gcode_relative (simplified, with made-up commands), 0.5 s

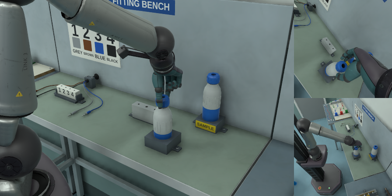R 504 51 163, -1 -1 -100, 77 63 -1, 51, tips 15 14 125, 24 79 126, 6 80 125, -10 40 66, -22 39 59. Base. Camera -33 -617 604, 52 72 -45, 80 -60 -3

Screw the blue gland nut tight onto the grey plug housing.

G91 G1 X-1.1 Y-0.3 Z-0.2 A0.4 B-0.2 C61.2 S51.0
